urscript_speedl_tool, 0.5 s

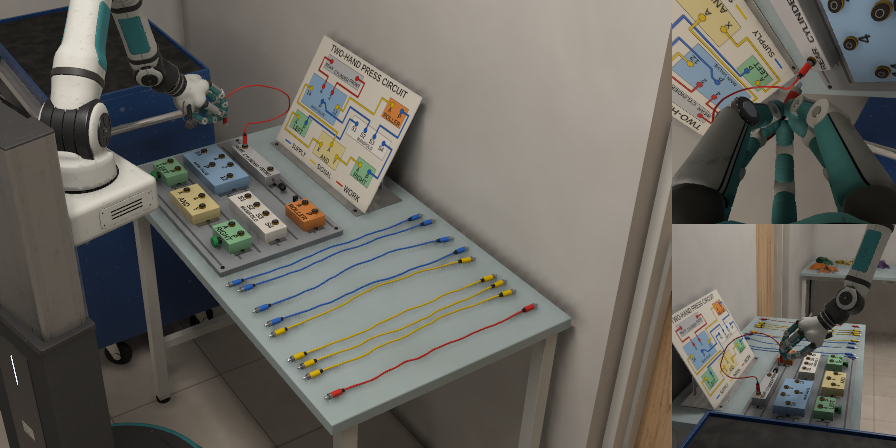R -292 1159 2262, 58 68 45, -59 -3 81, 7, tips 0 -12 147, 11 -4 148, 8 10 148, -6 9 147, -10 -4 147. Base. Camera 1346, 0 55 83, 100 0 0

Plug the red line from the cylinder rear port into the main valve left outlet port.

speedl(in_tool([0.099, 0.019, 0.079, -0.06, 0.14, 0.31]), a=5)
rq_move(255)
set_thumb([0.000, 0.000, 0.000])
set_index([0.000, 0.000, 0.000])
set_middle([0.000, 0.000, 0.000])
set_ring([0.000, -0.002, -0.001])
set_little([0.002, 0.001, -0.002])
set_base([0.000, 0.000, 0.000])
